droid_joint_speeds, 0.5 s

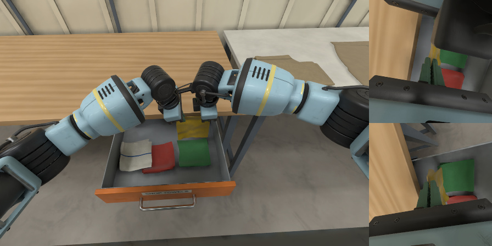R joints 103 21 -88 84 -116 86 154, 588 -105 861, 24 -10 -97, -97 -2 -24, 3. L joints 88 12 -67 79 58 -78 -32, 588 -15 862, 23 -30 -93, -97 -2 -23, 3. Torso joints 421. Base. Head -3 50. Camera 183 -4 1323, 64 -3 -77, -5 -100 0

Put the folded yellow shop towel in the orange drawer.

[-0.15, 0.04, -0.11, 0.12, -0.32, -0.17, 0.19, 1.00, -0.17, 0.06, -0.11, 0.12, -0.30, 0.23, 0.09, 1.00, 0.000, 0.000, 0.000, 0.000, 0.00, 0.00]
